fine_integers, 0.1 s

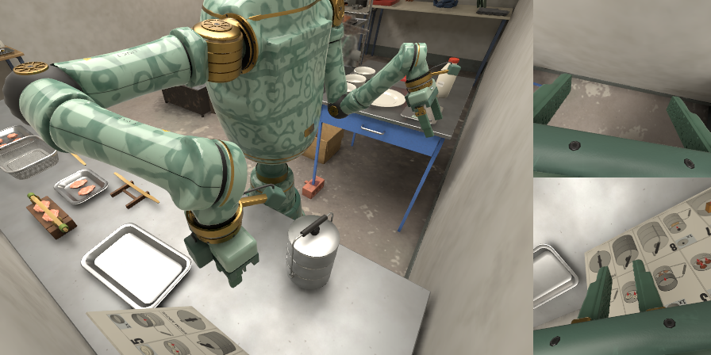R 288 -518 299, -1 1 -100, 97 -24 -1, 26. L 449 214 269, 57 1 -82, 0 -100 -1, 110. Base. Camera 481 -663 699, -46 60 -66, 81 59 -2
28774,-51820,29912,-24580,-19299,-33,2567,44923,21363,26949,-29895,8,-9310,11000,0,0,0

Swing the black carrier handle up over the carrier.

28474,-53715,29868,-24637,-19327,37,2567,44958,21396,26938,-29896,1,-9309,11000,-4,-1,5
